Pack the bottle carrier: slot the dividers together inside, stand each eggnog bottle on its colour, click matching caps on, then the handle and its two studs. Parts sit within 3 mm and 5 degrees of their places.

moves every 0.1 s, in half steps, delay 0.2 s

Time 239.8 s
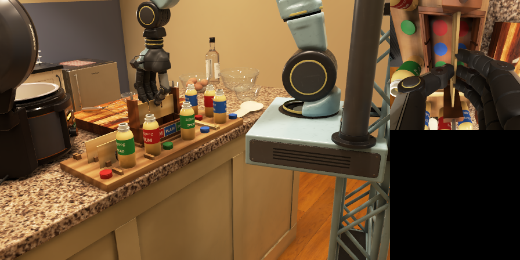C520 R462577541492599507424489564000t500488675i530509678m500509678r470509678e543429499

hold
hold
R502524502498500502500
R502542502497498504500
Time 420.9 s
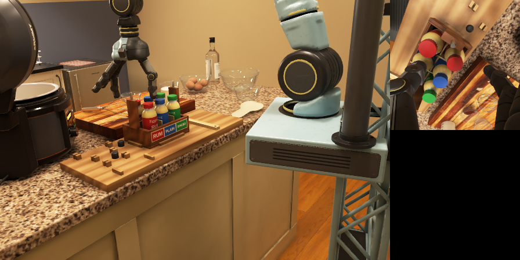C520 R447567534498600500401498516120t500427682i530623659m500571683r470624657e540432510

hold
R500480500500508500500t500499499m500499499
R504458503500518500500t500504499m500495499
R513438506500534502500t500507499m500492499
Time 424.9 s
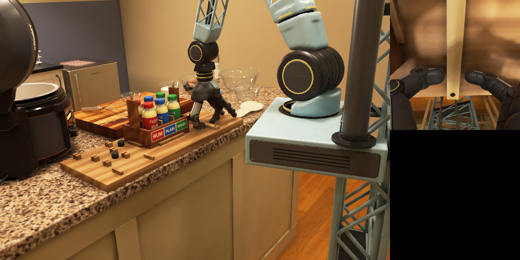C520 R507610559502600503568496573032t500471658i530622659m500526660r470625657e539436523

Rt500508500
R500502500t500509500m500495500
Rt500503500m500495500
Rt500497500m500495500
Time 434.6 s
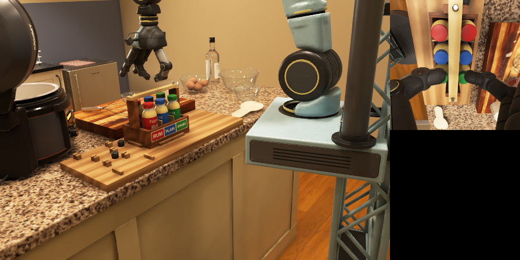C520 R462560540497600502425496566030t500473658i530622660m500525660r470623659e552427500

R498476498500490500500r500503497
R493454491500478500500
R474456461500460500500
R454476434500446500500
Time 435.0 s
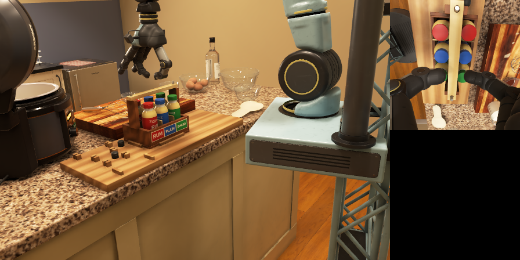C520 R462557540497600502422496562028t500473658i530625657m500524660r470622659e553427500

R443514416500438500500
R441540416500436500500
R442558418500436500500
R444566420500436500500
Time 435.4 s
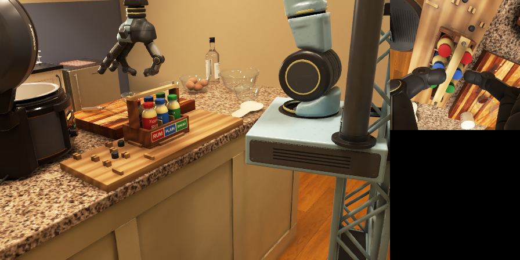C520 R453554526497600501404496528027t500474658i530625657m500524660r470622659e552427498

R448574423500436502500
R453578428500436502500
R458586436498436502500
R461592443498436502500
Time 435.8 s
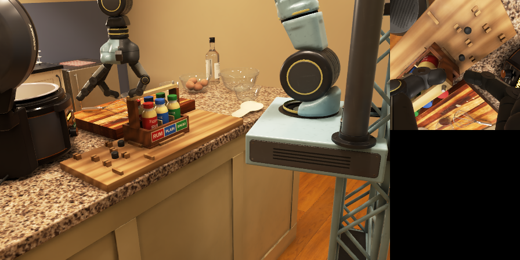C520 R441568510497600500402497482027t500474658i530625657m500524660r470622659e538431502

R469600456500438502500
R477604468500440502500
R489592482500452502500
R495570493500468502500e454534531
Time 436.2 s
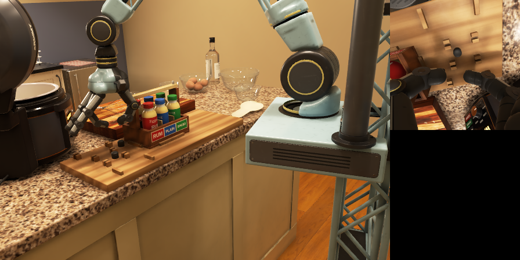C520 R434588499498600498420497440027t500474658i530625657m500524660r470622659e522439508

R500538498500486502500e478518521
R502514500500496502500e494506509
Re502500500
hold
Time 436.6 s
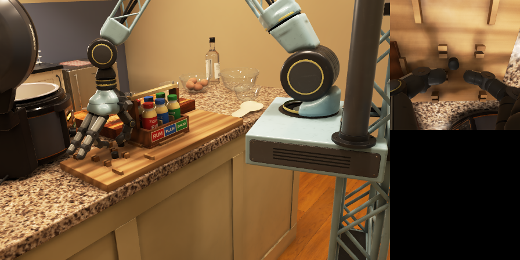C520 R433600498498600497433497425027t500474658i530625657m500524660r470622659e511446514

hold
hold
R500516502
R500534502
R498548502
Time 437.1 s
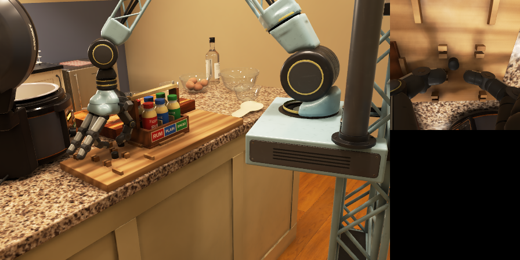C520 R433600498498600497433496426027t500474658i530625657m500524660r470622659e511446514

R500546500
R502530500
hold
hold
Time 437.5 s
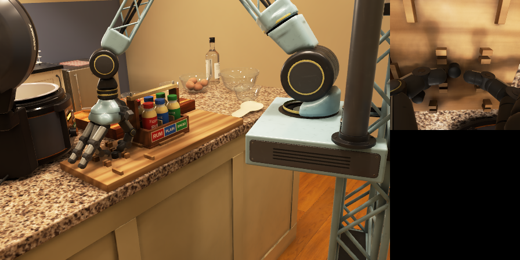C520 R432608498498600497433497426027t500474658i530625657m500524660r470622659e506450515

hold
Rm500498500r500503498
R500500500t500504500m500495500
R500502500m500495500
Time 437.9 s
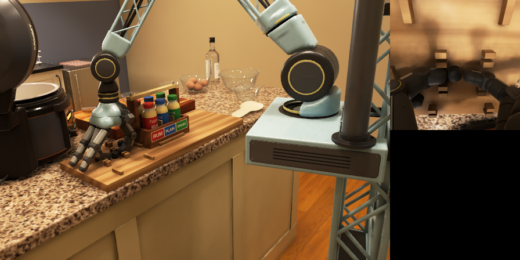C520 R433610498498600497433496426026t500474658i530625657m500524660r470622659e505451515

Rt500504500m500495500
Rt500504500
Rt500500499i500499501m500497498r500499501
Rt500503497i500494505m500492495r500494505
Rt500506496i500493506m500487493r500493506
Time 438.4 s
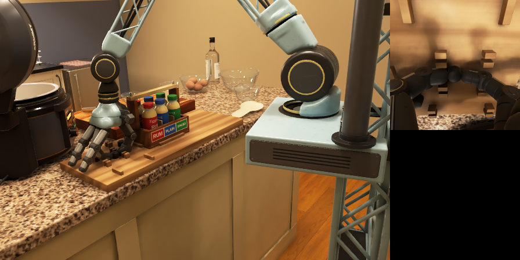C520 R433610498498600497433496426019t500477658i530625657m500519661r470624657e505451515

Rt500507496i500493506m500487494r500492506
Rt500508496i500492506m500487494r500492506
R500496500t500507497i500492506m500490496r500492506
R500476500500502500500t500504499i500492506m500494498r500492505
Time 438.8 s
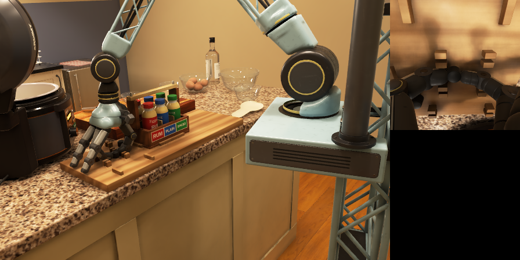C520 R433610498498600497433496426016t500478657i530619662m500517659r470618662e505451515

R500454500500506500500t500503500i500492505m500495499r500492505
R501428504500524500500t500503499i500492505r500492505
R503412507500544498500r500492505
R508404513500556498500t500504498i500494503m500493496r500492505
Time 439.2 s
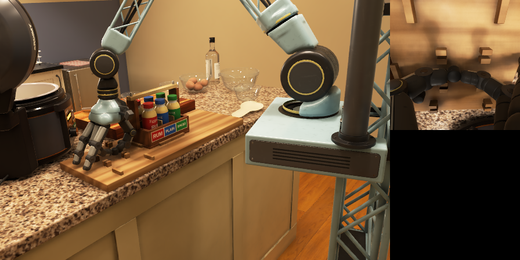C520 R433605498498600497432496427017t500478657i530609669m500517660r470608669e508448515

R513404520500558498500t500505498m500492496r500492504
R517408533500560498500t500506497i500496502m500490495r500495502
R522412542501560496500t500507497i500496502m500489495r500497501
R528422551501558496500i500496502m500488494r500498501
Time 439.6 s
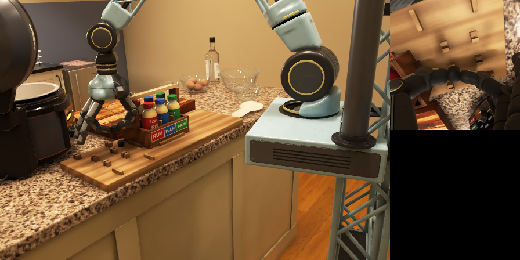C520 R434587501497600499411497455017t500478657i530601674m500517660r470599675e521439508

R533428558499558496500t500508496m500487493
R534434564498558498500i500497501
R534438564500556498500t500509496m500486493
R528450551501546496500
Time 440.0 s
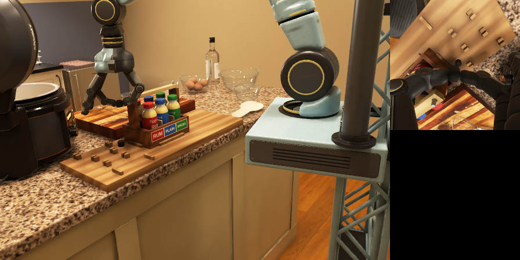C520 R440570510498600500400498496016t500478657i530597676m500517660r470595676e534433503

R522462538501534496500
R511480522500518498500
hold
Rt500507498i500499500m500489495r500499500
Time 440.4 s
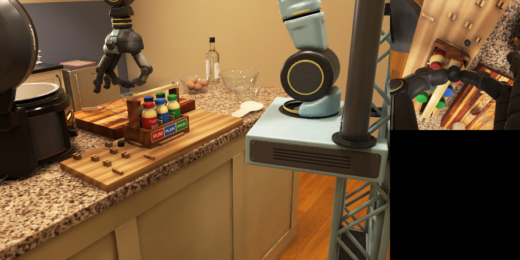C520 R446559521500600500405500530015t500478657i530595676m500517659r470595676e542430501

Rt500504499m500493497
R500502500t500503499m500494498
R502516500
R500528502i500501500r500501500
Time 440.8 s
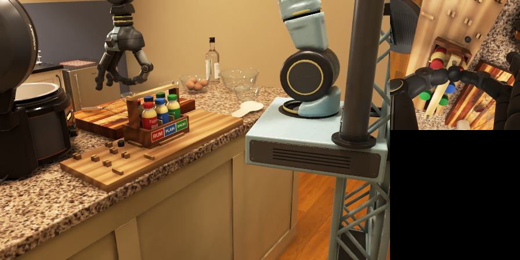C520 R446558522500600500405500532016t500478658i530594676m500517660r470594677e543429500

R500528502i500502499m500494497r500502499
R500518500i500502499r500503499
R502518500i500502499
R500524500i500502499r500502499
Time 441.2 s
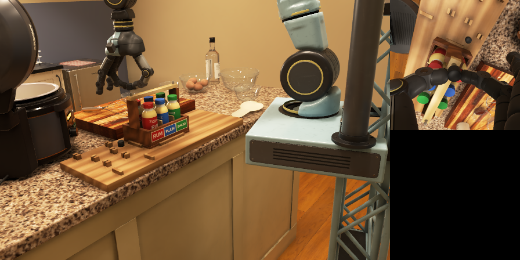C520 R446563523500600500405500532016t500478658i530595676m500518660r470595676e540430502

R500518500
R500506500
hold
hold
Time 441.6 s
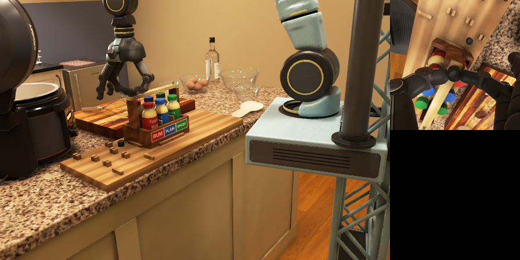C520 R446567522500600500405500532016t500478658i530597675m500518660r470597675e538431502

hold
R500502500t500502499m500495497
R500504500t500501500m500498499
Rt500499500m500501500
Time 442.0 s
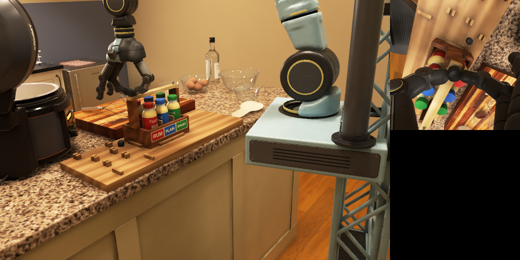C520 R446567522500600500405500532017t500478658i530597675m500518660r470597675e538431502

hold
Rt500499500m500501500
Rt500499500m500501500
Rt500497500m500503500
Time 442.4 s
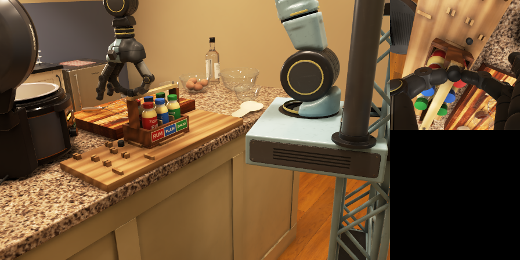C520 R446567522500600500405500532019t500477658i530597675m500519660r470597675e538431503

Rt500495500m500504500
Rm500503500
Rt500501500i500512493m500501500r500512493
Rt500499500i500516491m500503500r500517490
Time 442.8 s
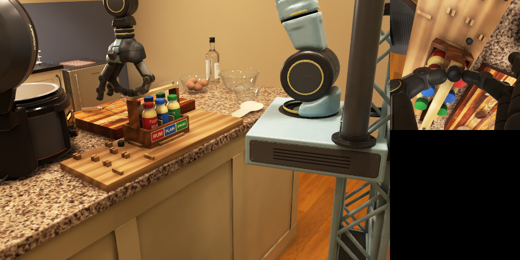C520 R446567522500600500405500532024t500474658i530597675m500521660r470597675e538431503

Rt500501500i500516490r500516490
Rt500499500i500513492r500514491
Rt500501500i500510493m500499499r500511492
R500488500i500509493r500509493
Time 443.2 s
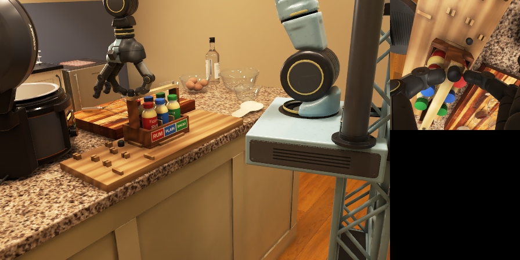C520 R446567522500600500405500532028t500473658i530611667m500524661r470612667e538431503

R500472500i500506495
R500466500r500504497
R502470500r500502498
R500484500t500504500m500496500
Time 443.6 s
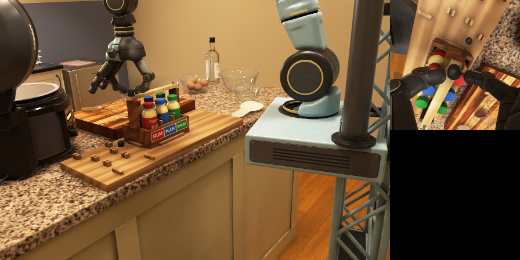C520 R446565522500600500405500532027t500474658i530623659m500524660r470623659e539431502

R500492498502500502500t500505500
R501498496501500504500m500496500
R501498496501500506500t500504500m500495500
hold
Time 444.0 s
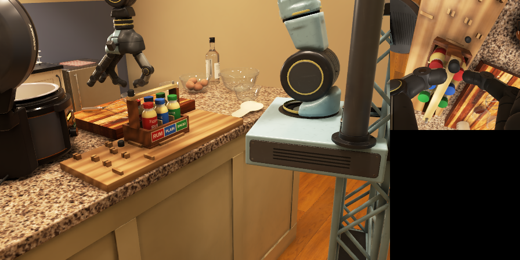C520 R446561522499600500405499532022t500476658i530625657m500521660r470625657e542430501

Rt500503500m500496500
Rt500503500m500497500
Rt500503500m500495500
Rt500504500
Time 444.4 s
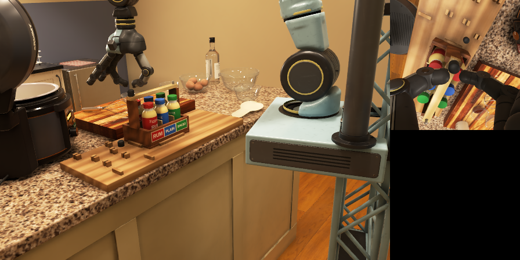C520 R446560522496600501405496532014t500480658i530625657m500516660r470625657e543429500

Rt500504500m500495501
Rt500504500m500495501
Rt500504500m500495500
R500502500t500505500
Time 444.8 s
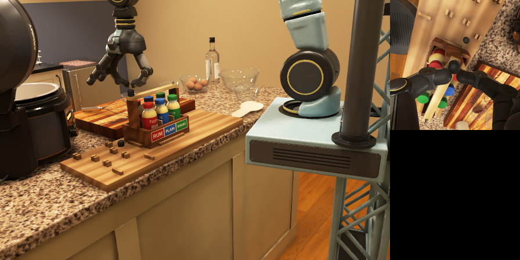C520 R446560522496600501405496532005t500483658i530625657m500512660r470625657e543429500

R500512500t500505499
R500526500t500502499
R500534500t500501498i500498501m500496498r500497502
R502538500t500502499i500496503m500493497r500494505
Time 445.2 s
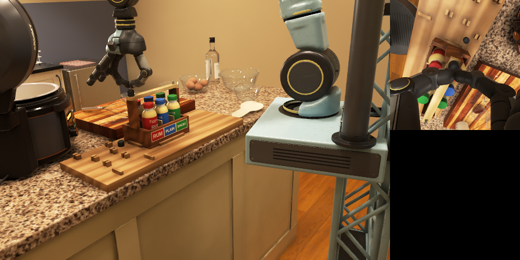C520 R446561522496600501405496532000t500488659i530625657m500508661r470625657e543429500

R502538500t500509496i500494505m500483491r500493506
Rt500516492i500492506m500473483r500492506
R500520500t500518491i500492506m500471481r500492506
R498504502i500493505m500473484r500493505
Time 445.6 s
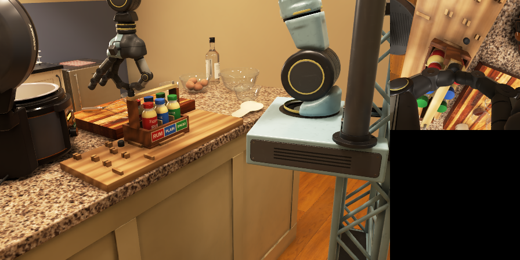C520 R446564522496600501405496532000t500488654i530621660m500507657r470620661e541430501

R498488502t500511495i500499501m500480489r500498501
R498474500t500497501i500506496m500500498r500506495
R500460500t500485503i500511492m500517502r500512491
R502452500t500483504i500509492m500521503r500512491
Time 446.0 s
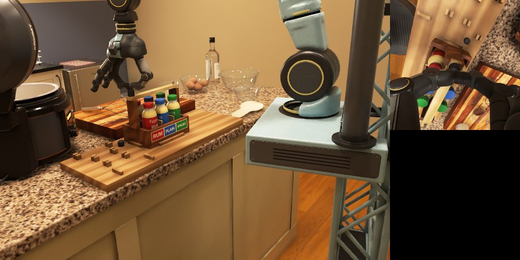C520 R446563522496600501405496532000t500489655i530613666m500505657r470612667e542430500

R500466500t500486503m500518503
R500486500
R500498500t500497500
Rt500499499
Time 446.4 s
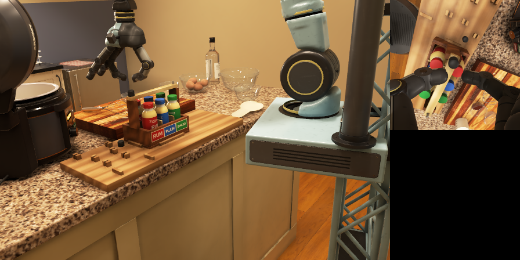C520 R446555522496600501405496532025t500475658i530623658m500523660r470625657e546428499

R500500500500502500500t500502500m500498500
R482502499505510497500
R460502500507520493500t500502500
R440522496512532488500
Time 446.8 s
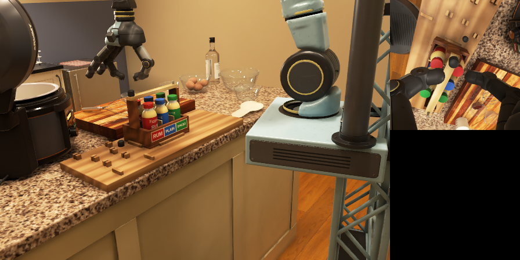C520 R446555522496600501405496532031t500472658i530624657m500526660r470625657e546428498

R436550496515542484500
R452578496512538486500
R478596498508526491500
R498604500505512497500
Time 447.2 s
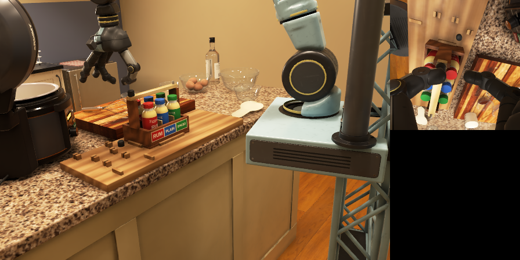C520 R436559522505600508414500551027t500474658i530624657m500524660r470625657e532433501

R504606501
R500606498e446534520
R502604500
R502588500
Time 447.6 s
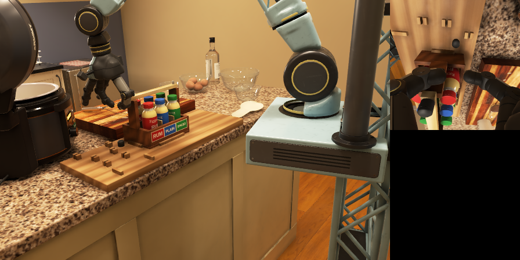C520 R433580522511599511421502562027t500474658i530624657m500524660r470625657e516441503

R502568498500500500500
R500538498
hold
hold
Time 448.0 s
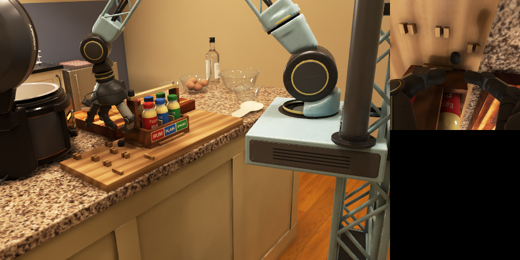C520 R433598521511599511421502561027t500474658i530624657m500524660r470625657e506447506

hold
R500518500
R500536502
R500548502
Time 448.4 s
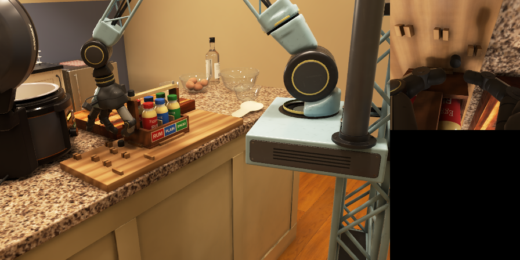C520 R433600521511599511421502561027t500474658i530624657m500524660r470625657e505448506

R500544502
R500528500
R500510498
R500500498
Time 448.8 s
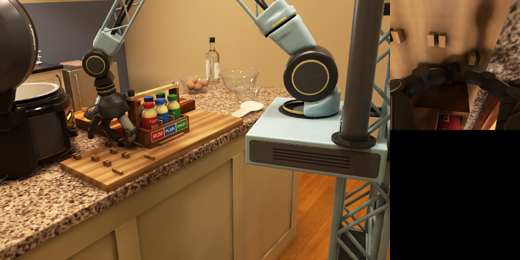C520 R433608522511599511421502562027t500474658i530624657m500524660r470625657e500452507

hold
R500498500
R500480500
R500458500
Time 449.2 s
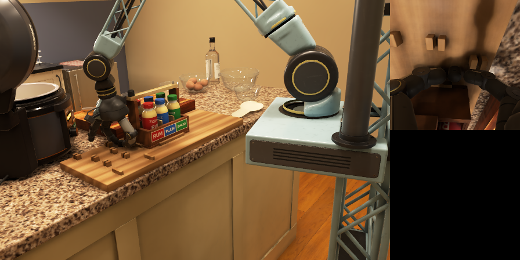C520 R433609522511599511421502561027t500474658i530624657m500524660r470625657e499453507

R500434500
R500428500
R500464500
R502510500
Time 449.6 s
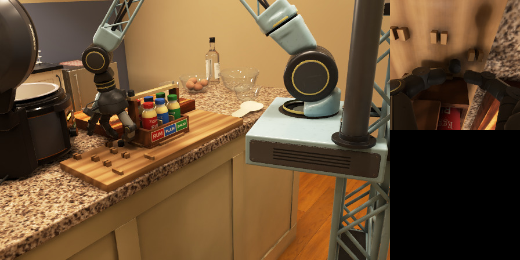C520 R433602522511599511421502561027t500474658i530624657m500524660r470625657e504449506

R500526502
R500512502
hold
hold
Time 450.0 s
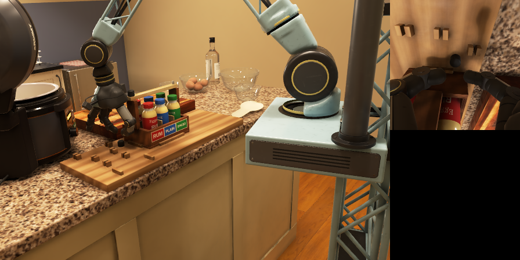C520 R433600522511599511421502561027t500474658i530624657m500524660r470625657e505448506

R500518500
R500536500
R500550500
R498546500
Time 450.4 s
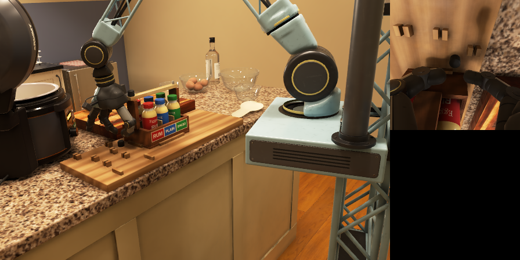C520 R433601522511599511421502562027t500474658i530624657m500524660r470625657e504448506

R500530498
hold
hold
R502500500
